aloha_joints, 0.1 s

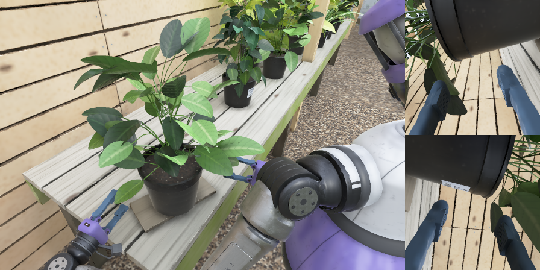R joints 50 1 -97 92 -62 -32 -155, 373 257 139, 42 90 11, 3 -14 99, 60. L joints -18 37 61 66 130 -97 6, 291 636 140, 81 -58 12, 5 -13 -99, 60. Torso joints 237. Camera -227 489 720, 80 -18 -57, -21 -98 0
[-0.317, 0.640, 1.059, 1.160, 2.271, -1.698, 0.106, 0.60, 0.865, 0.026, -1.699, 1.607, -1.077, -0.564, -2.701, 0.60, 0.237]

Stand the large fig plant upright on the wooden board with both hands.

[-0.380, 0.616, 1.152, 1.157, 2.280, -1.700, 0.103, 0.60, 0.852, 0.126, -1.719, 1.736, -1.083, -0.596, -2.731, 0.60, 0.237]
